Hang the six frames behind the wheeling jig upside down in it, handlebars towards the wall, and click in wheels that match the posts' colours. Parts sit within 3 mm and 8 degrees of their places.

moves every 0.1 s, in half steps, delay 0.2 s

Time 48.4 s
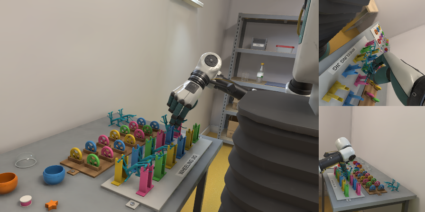C516 R520565431464593507464494407001t515538624i523554625m506555625r490543556l478541551e614548441

R496542499
R496536499
R498532500t500507497i500498499m500496498
R502522498t500503499i500499500m500499499
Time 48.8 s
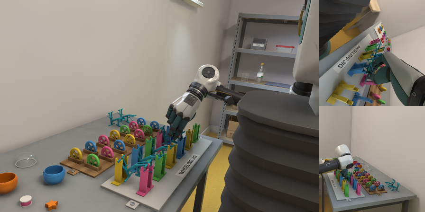C516 R519576431462592508465493406001t514538624i523553625m506555625r490543556l478541551e616550437

Rt500499500i500501500m500501500
Rt500497500i500503500m500504500
Rt500495500i500505500m500506500
Rt501491500i500510500m500509500r500498504l500500503
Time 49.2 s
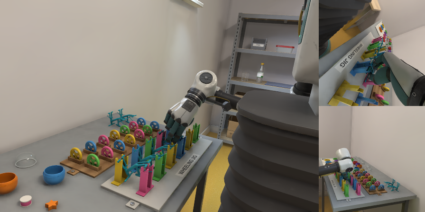C516 R519580431463592508465493407003t514537624i523555625m506555625r490543556l478541551e615550435

Rt501494500i500511500l500499503
Ri500507500r500498507l501498506
Ri500501500r500500504l500499504
Rr500500502l500500503
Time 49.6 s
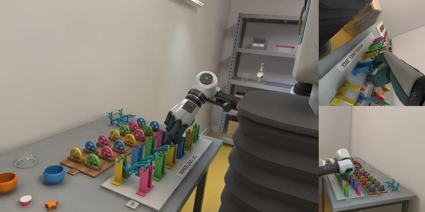C516 R519581432463592508465494406019t515529624i523564625m506564625r490542559l478541553e616550435

Rr500500502l500500502
hold
hold
R498464498r500500502l501500501
R495430503
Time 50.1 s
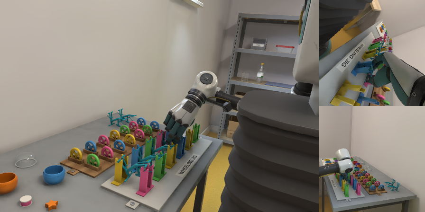C516 R519581432463592508465494406021t515529624i523565625m506565625r490541564l478540558e616550435

R477414521502502502500
R458426542503506503500r500499501l500499501
R437454562505510503500
R424484575505512503500
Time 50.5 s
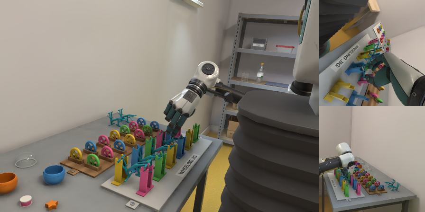C516 R518570433462592508465494407021t515529624i523565625m506565625r490541565l479540559e613549440

R417504580505512505500
R416512582507512506500
R419516580507512506500
R421518581507512506500
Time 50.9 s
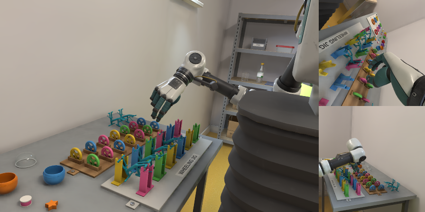C516 R504565447461591513459495409021t515529624i523565625m506565625r491540566l479539560e600546447

R421520581507512506500
R419520580509512506500
R421520579509512506500
R424520575507512506500
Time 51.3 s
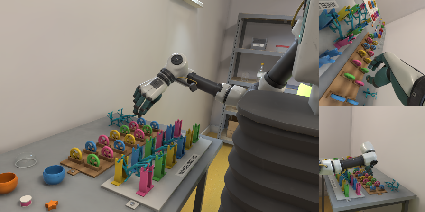C516 R489569464459589520452497413021t515529624i523565625m506565625r491540566l479539560e587543450

R434516565507510506500
R450512550505508505500
R471506530
R487500513503504503500
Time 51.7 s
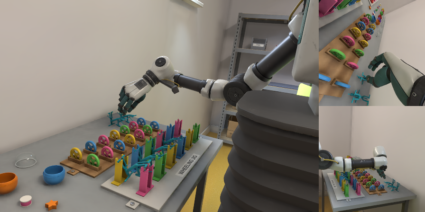C516 R474574479458587526445499416021t515529624i523565625m506565625r491540566l479539560e572536453

R495496503
hold
R500498498
hold
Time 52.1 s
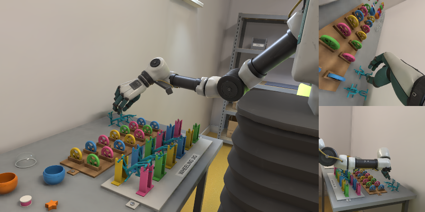C516 R469575484457586529443500418021t515529624i523565625m506565625r491540566l479539560e568533454

hold
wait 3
R505496497
hold
hold
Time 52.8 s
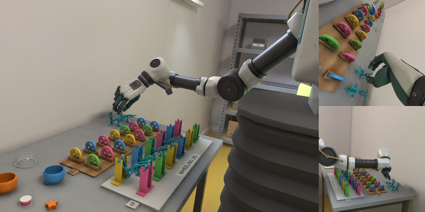C516 R469575484457586529443500418021t515529624i523565625m506565625r491540566l479539560e568533454

R501494496
hold
hold
R494520501500500498500
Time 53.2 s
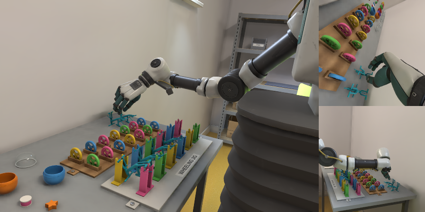C516 R470575484457586529443500418021t515529624i523565625m506565625r491540566l479539560e569534454

R487544503498500498500t500504500i500496500m500496500
R483554502
R485544503t500504500i500496500m500496500
R494526501t500504500i500496500m500496500
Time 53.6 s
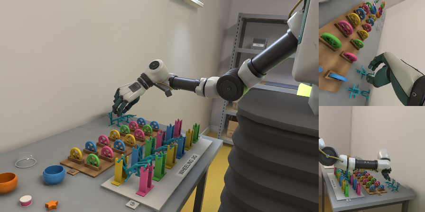C516 R469577484458586529443500418021t515529624i523565625m506565625r491540566l479539560e567533453

Ri500496500m500496500
Rt500503500i500496500m500495500
Rt500504500i500495500m500495500
Ri500495500m500495500
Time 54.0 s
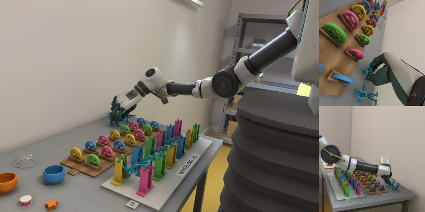C516 R467585485458586529443500418009t515534624i523559625m506559625r491540566l479539560e563531453

Rt500504500i500495500m500495500
Rt500502499i500499499m500499499
Rt500507497i499498498m500498498r500500499l500501499
Rt501512496i499497498m499497497r500500497l501500497
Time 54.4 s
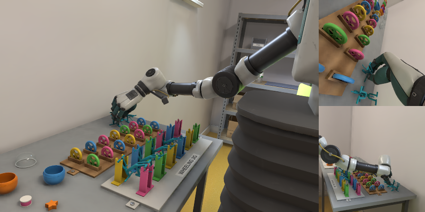C516 R467585485458586529443500418004t515536625i524555626m507555626r491540566l479539560e563531453

Rt501512496i499496499m499495498
Ri499496499r500500497l501501497
Rt501509497m500494498r500500497l501500497
Ri499495498
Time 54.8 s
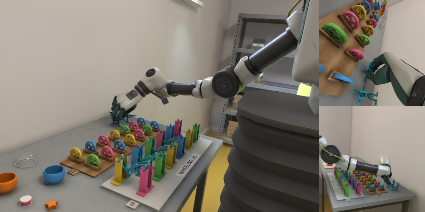C516 R467585485458586529443500418001t516538624i524555625m506555625r491540564l479539558e563531453

R503480497r500500497l500500498
R505448495
R521422488i499497499r499500497l500500498
R544414475498498498500
